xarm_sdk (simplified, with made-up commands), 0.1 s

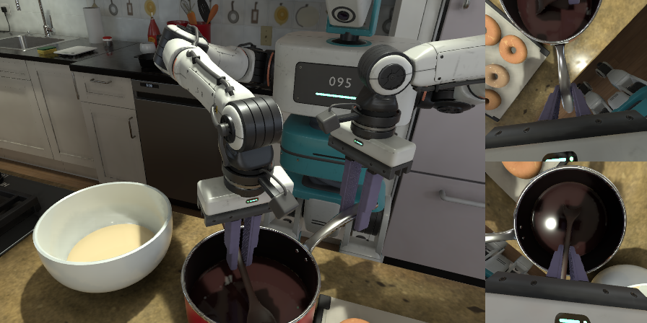R 530 -92 72, -10 -10 -99, 66 -75 1, 15. L 403 75 111, 0 0 -100, -64 -77 0, 26. Camera 930 56 496, -82 -30 -49, -34 94 1
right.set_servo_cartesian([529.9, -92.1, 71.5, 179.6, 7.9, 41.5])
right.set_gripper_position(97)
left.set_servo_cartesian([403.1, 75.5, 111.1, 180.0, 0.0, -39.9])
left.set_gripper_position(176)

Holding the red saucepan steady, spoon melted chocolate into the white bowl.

right.set_servo_cartesian([531.2, -90.8, 72.0, 179.6, 7.9, 41.5])
right.set_gripper_position(0)
left.set_servo_cartesian([403.3, 75.6, 111.3, 179.8, 0.0, -39.9])
left.set_gripper_position(2)
